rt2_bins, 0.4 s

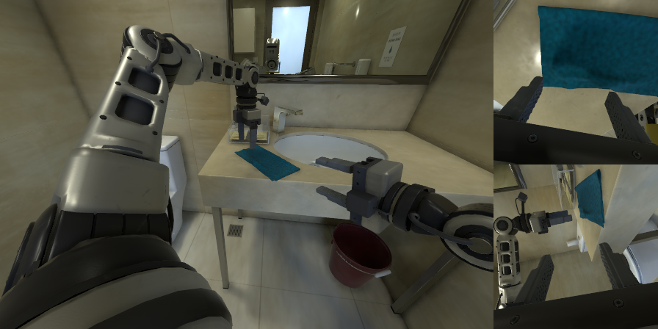R 407 206 901, 14 97 -21, 5 -22 -97, 60. L 450 529 866, 0 0 -100, -19 -98 0, 80. Camera 95 71 1105, 53 68 -51, 79 -61 0

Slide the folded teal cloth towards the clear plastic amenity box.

0 128 126 129 128 128 128 116 129 122 131 128 128 152 69
